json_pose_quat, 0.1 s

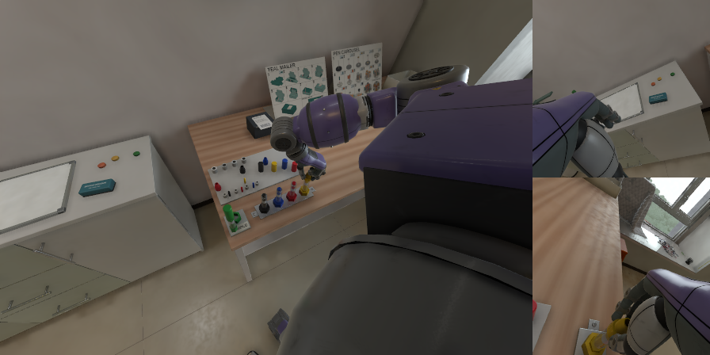R 287 -448 100, 0 0 -100, -64 -77 0, 16, tips 14 31 124, 23 62 126, 5 62 125, -10 43 56. L 447 264 445, 0 0 -100, -100 0 0, 96, tips 15 12 123, 21 -106 124, 4 -106 125, -13 -107 122. Base. Head -45 50. Camera 103 -54 578, 45 -45 -77, -71 -71 0
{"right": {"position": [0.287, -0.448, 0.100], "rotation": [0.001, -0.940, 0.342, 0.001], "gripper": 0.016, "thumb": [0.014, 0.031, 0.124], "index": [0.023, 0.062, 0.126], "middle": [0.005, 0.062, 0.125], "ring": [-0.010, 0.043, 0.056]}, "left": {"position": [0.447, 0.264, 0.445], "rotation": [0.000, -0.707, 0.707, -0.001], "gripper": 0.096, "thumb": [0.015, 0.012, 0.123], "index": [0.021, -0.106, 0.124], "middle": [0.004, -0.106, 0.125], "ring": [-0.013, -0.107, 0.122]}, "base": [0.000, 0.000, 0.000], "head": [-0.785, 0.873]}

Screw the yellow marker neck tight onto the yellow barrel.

{"right": {"rotation": [0.001, -0.955, 0.296, 0.002], "gripper": 0.017, "index": [0.023, 0.063, 0.126], "middle": [0.005, 0.063, 0.125]}, "left": {"position": [0.447, 0.265, 0.445]}}
